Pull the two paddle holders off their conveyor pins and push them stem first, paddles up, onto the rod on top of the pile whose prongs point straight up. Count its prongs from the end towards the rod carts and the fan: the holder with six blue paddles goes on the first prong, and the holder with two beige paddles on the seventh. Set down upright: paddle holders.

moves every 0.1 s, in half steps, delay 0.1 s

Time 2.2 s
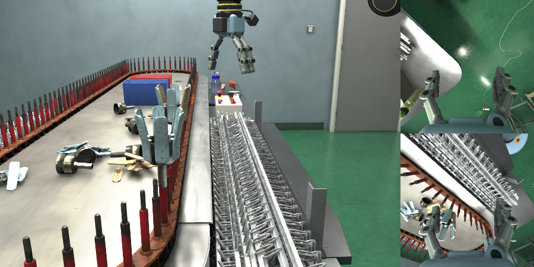C516 R519532502501600500570499428104e565441558 L608563332500600500569500428104e663529385

hold
R504498501499494502500
R508496502501486504500
R512496502501476509500
R514494502502466513500
R515494498503458518500 L502498501
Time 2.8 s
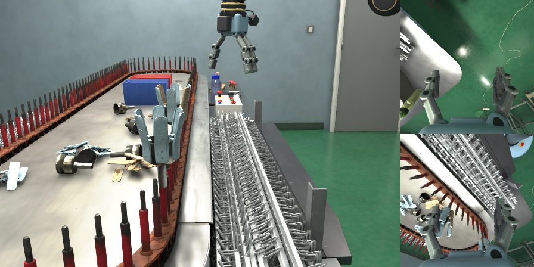C516 R521531502497600500578503437104e566442561 L608563332500600500569500428104e663529385

R513494498502452521500
R509496492501450523500
R503500490501450523500
R498504487502450526500
R493506481504450526500
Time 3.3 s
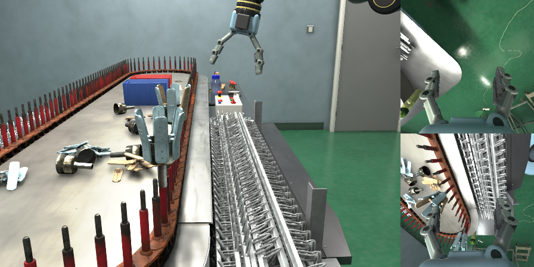C516 R523530500477597496595521476104e567454572 L608563333500600500569500428104e663529385

R488508477504450528500
R485510474506452529500
R484514476504458526500e496628511 Le501500498
R488512477507466523500e497654497
R491510476504472520500
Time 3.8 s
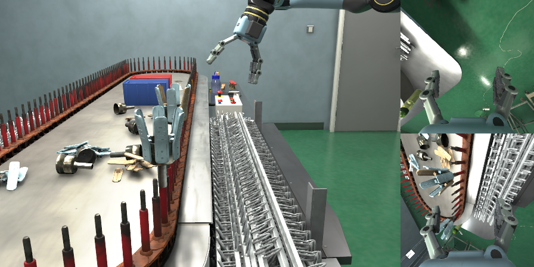C516 R519533494457589485587545520104e567487578 L608563332500600500569500428104e663529385

R489512476506474521500
R485516468511468526500
R482522457513462531500
R480524450517460533500
R484526443521460534500
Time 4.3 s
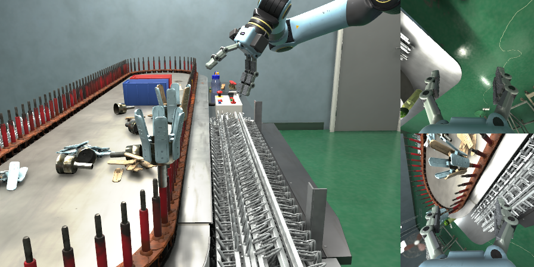C516 R515537486444580479567559545104e568510573 L608563332500600500569500428104e663529385

R488526436525462533500
R492524432530464532500
R492522431532464531500
R491518428534464532500
R491512428534466532500
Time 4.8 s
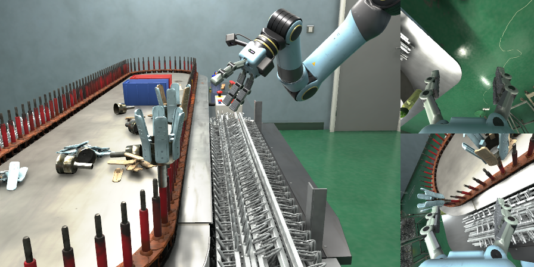C516 R512542470431568475528557577104e579546545 L608563332500600500569500428104e663529385

R489508427534468533500
R489508427536470534500
R489508427537470535500
R491508426538472533500
R493510427536474532500
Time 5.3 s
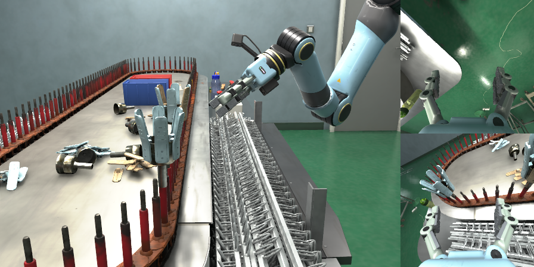C516 R508545451420554474491531595104e594559517 L608563332500600500569500428104e663529385

R500512433531478528500
R503512442528480523500
R505508456522484517500
R504506468515490513500
R503502484506494506500
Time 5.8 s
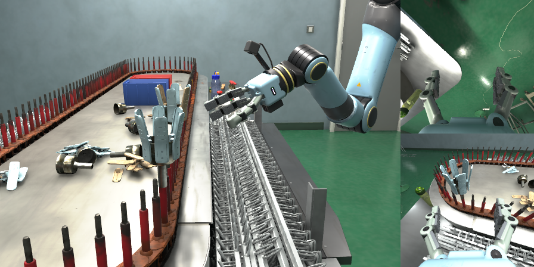C516 R508547436414543473470501596104e607561500 L608563332500600500569500428104e663529385

R502502494501498503500
hold
hold
R490506493500502500492
R476514484500506500500
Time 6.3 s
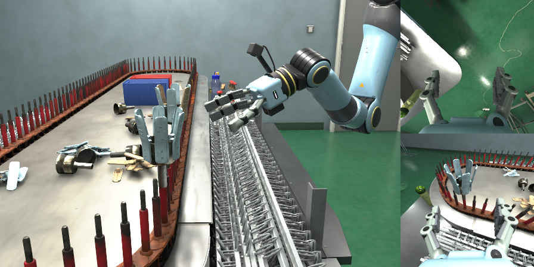C516 R508548435414542473470500595104e608561499 L608563332500600500569500428104e663529385

R462524474500510500500
R453530469500514500500
R447534467500514500500
R446532466500514500500
R440528471500512500500
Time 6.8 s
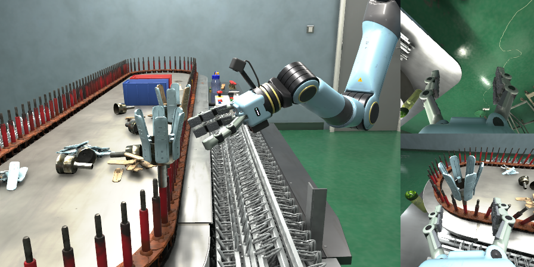C516 R496555428411542482480500598096e602557492 L608563332500600500569500428104e663529385

R436524476498508499500
R436518484
R440514490500502500500
R454508494
R468504496500500500464
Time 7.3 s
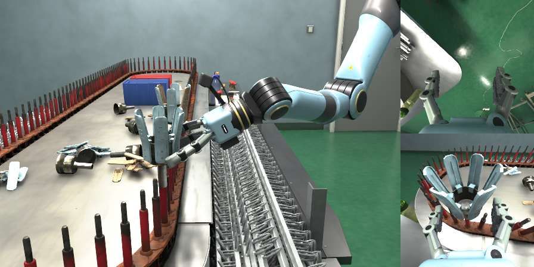C516 R480561423410542487485500599096e590547485 L608563333500600500569500428104e663529385

R482502498
R491500501
R497498501
hold
hold
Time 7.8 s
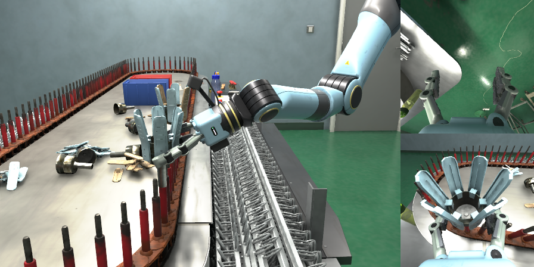C516 R477561422411543486485500599071e586544484 L608563332500600500569500428104e663529385

hold
hold
hold
hold
hold
R501496503
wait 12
R501482503
R501462503
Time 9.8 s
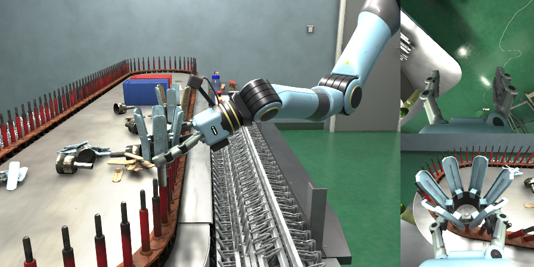C516 R477561422411543486485500599070e586544484 L608563332500600500569500428104e663529385

R501436503
R508426502500498500500
R538442506500494500500
R570472509500490500500
R591502509499486502500
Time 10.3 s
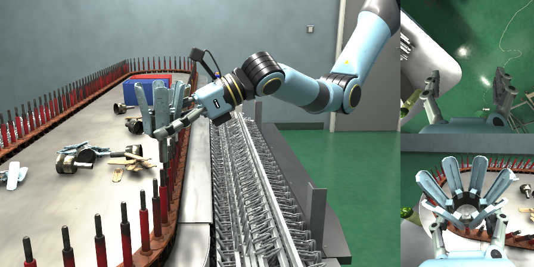C516 R480548423411543485483500599070e587544484 L607563332500600500569500428104e663529385

R596522509499486502500
R589544509500486500500
R581558508500484500500
R565576507500484500500
R551588505500486500500
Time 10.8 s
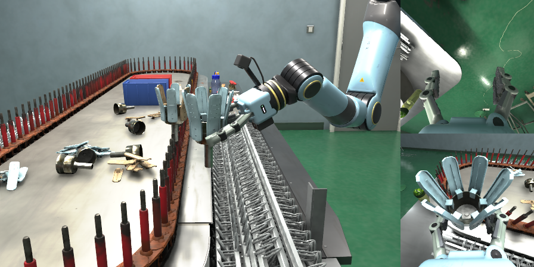C516 R502554425413542474471500596070e605558492 L608563332500600500569500428104e663529385

R533596502500488500500
R523598501498490499500
R514592502498492499500
R508580502501492498500
R504560501
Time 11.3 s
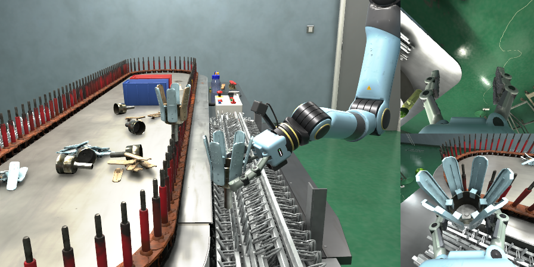C516 R510578426416542465462500592070e615563501 L608563332500600500569500428104e663529385

R504544501500496500500
R504524501
hold
hold
hold
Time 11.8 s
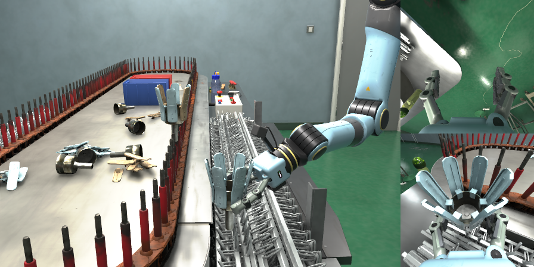C516 R511588426417542462459500591070e615564503 L608563332500600500569500428104e663529385

hold
hold
hold
hold
hold
hold
R502498501
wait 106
R502500501
R508502502
R511502504
R511502505499500502500
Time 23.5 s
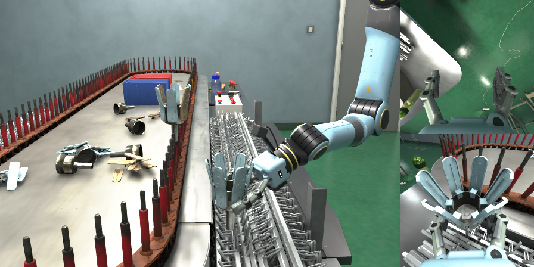C516 R512588426417542463459500591070e616564503 L608563332500600500569500428104e663529385

R509504505
R510506503499500502500
R508506502499500502500
R506508502
R501510503
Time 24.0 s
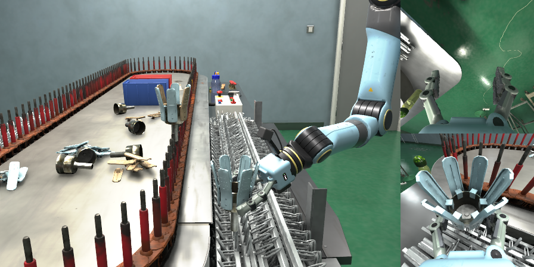C516 R514590427417541462459500591070e618565504 L608563332500600500569500428104e663529385

R502510501
R500510500
R502510501
R500514500
R498512499
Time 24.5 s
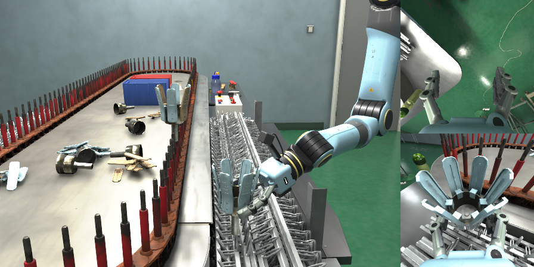C516 R514593427417541462459500591070e618565504 L608563332500600500569500428104e663529385

R500508500
R502508501
R502508501
R500510500
R500510500
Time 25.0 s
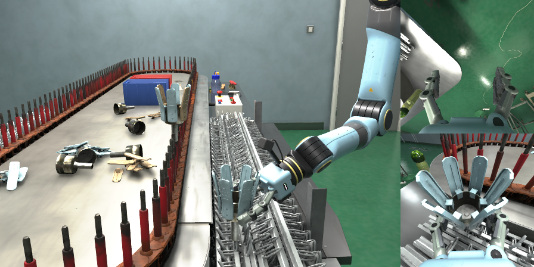C516 R514595427417541462459499591070e618565504 L608563332500600500569500428104e663529385

R500510500
R500510500
R500510500
R502510501
R502508501
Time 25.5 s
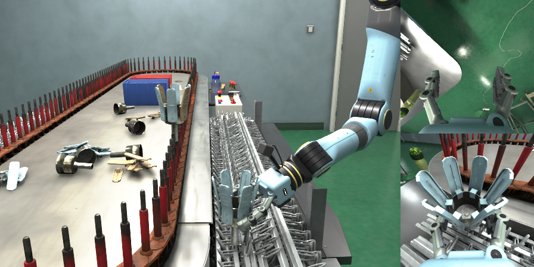C516 R514599427417541462459500591070e618565504 L608563332500600500569500428104e663529385

R500508500
R500510500
R500510500
R502510501
R502510501
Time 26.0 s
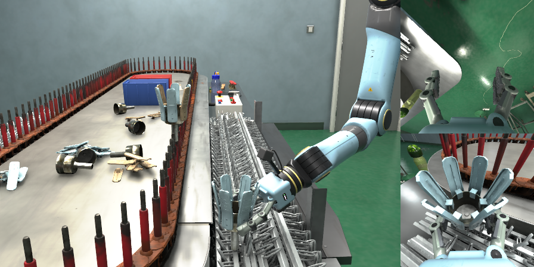C516 R514601427417541462459500591070e617565504 L608563332500600500569500428104e663529385

R502510501
R500510500
R502510501
R502516501
R502518501
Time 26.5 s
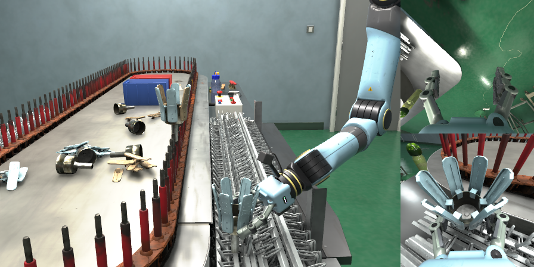C516 R514602427417540462459499591070e617564503 L608563333499600500569500428104e663529385

R500500500
R499500502
hold
hold
hold
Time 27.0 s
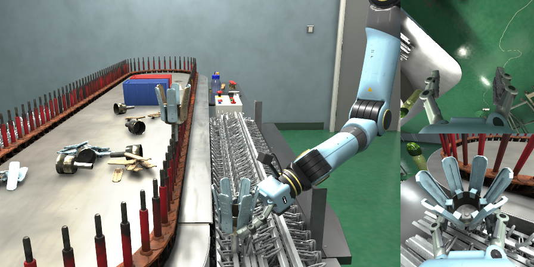C516 R514603427417541462459500591070e617565503 L608563332500600500569500428104e663529385

R500500500
hold
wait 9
R501500503500500500522
hold
hold
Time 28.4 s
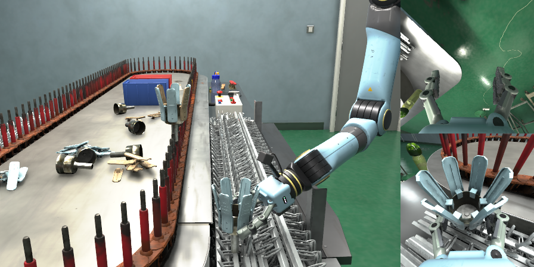C516 R514603427417541462459500591075e617565503 L608563332500600500569500428104e663529385

hold
hold
hold
R510492503500498500500
R526482510500496500500
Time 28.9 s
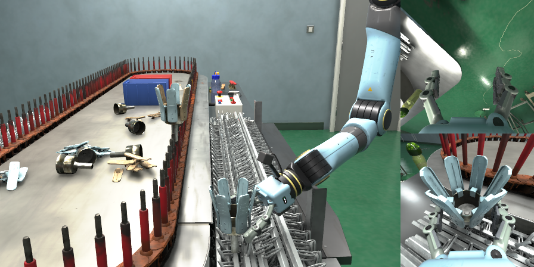C516 R514603427417541462459500591096e617565504 L608563332500600500569500428104e663529385

R548468521501494498500
R564452530501492498500
R565434533500492500500
R549414532
R525400533499502504500
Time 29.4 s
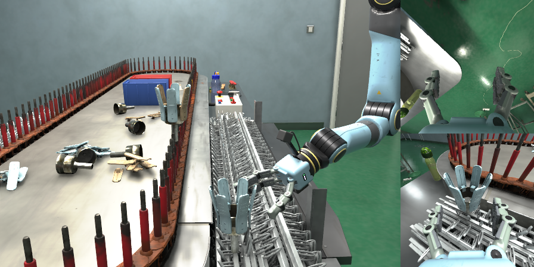C516 R529588434420542458453500588096e632567513 L608563333500600500569500428104e663529385

R505394539498510506500
R489404555498516508500
R474420578496524511500
R464442598496530513500
R458460608498534514500
